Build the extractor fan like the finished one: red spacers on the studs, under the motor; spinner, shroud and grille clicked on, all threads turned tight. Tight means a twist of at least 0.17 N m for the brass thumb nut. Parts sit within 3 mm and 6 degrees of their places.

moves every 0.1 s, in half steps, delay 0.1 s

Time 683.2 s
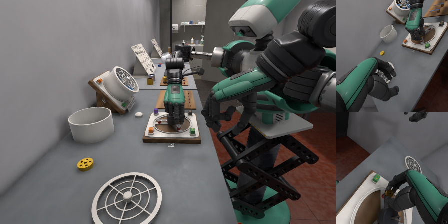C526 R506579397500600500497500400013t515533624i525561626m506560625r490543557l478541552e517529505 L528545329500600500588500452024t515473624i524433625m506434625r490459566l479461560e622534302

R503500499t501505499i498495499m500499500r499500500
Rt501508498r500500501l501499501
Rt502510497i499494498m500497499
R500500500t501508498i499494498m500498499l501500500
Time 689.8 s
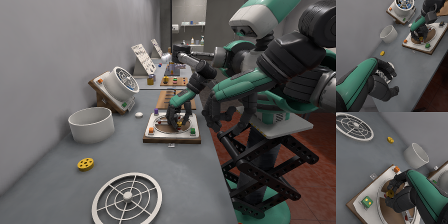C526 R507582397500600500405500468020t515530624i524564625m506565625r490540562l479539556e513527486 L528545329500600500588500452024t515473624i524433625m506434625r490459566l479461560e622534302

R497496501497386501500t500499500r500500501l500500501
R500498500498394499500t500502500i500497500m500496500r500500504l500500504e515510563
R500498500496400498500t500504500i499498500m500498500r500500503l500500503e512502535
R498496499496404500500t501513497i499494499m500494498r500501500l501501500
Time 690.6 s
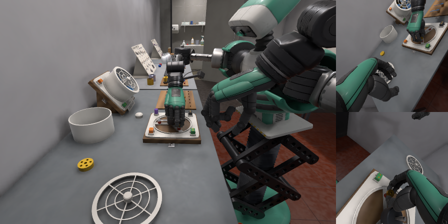C526 R507582398500600500496500400012t516535623i524562625m505561624r490540562l479540556e517532505 L528545329500600500588500452024t515473624i524433625m506434625r490459566l479461560e622534302

R501498498500580500500l500500498e503450497
R501498498500592500500t501523491i498488496m500490496r500500497l500500498
R501498498500596500500t502521492i498490496m500491496l500501498
R499500497500602500500t502518494i498492497m500493497r500501497l500501498e488476435
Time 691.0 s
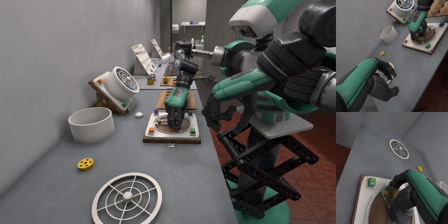C526 R507582398500600500444500417012t515534623i524561625m506561624r490540559l479540554e517525504 L528545329500600500588500452024t515473624i524433625m506434625r490459566l479461560e622534302

R499500497500614500500t501514495i499493498m500494498l500501498
R499500497502622501500t501513496i499494498m500495498e488478393
R499502497502626501500t501512496i499495498m500496498r499501499l500501499
R501502498502612501500
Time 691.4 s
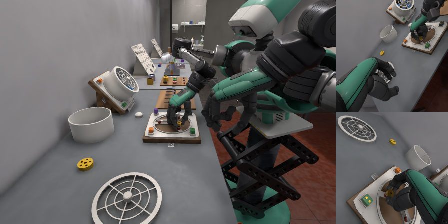C526 R507581397500600499401500484013t514533624i524561625m506561625r490541557l478541552e514521488 L528545329500600500588500452024t515473624i524433625m506434625r490459566l479461560e622534302

R500500500502566501500t502513496i499496499r499501499
R499500502503524499500t503516494i498493498m500493497r500502499
Rt504521492i498491497m500491496
hold
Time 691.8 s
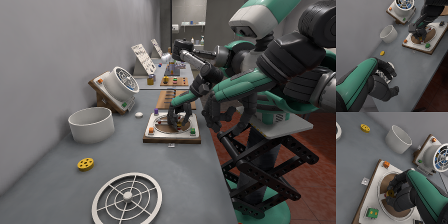C526 R507581397499600500403499524013t514534624i524561625m506561624r490543556l478542551e514522474 L528545329500600500588500452024t515473624i524433625m506434625r490459566l479461560e622534302

Rt501514496i499494498m500494498
Rt500503500i500499500m500499500r500499500
Rt500499500i500501500m500501500
Rt500499500i500502500m500502500
Rt500498500i500502500m500502500
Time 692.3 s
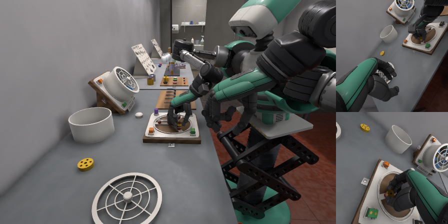C526 R507581397500600500403500524016t515532624i524563625m506562625r490542556l478542551e514522473 L528545329500600500588500452024t515473624i524433625m506434625r490459566l479461560e622534302

Rm500502500
Rt500499499i500501500m500501500
hold
R500500500500486500500e500490515
R499498502500440500500
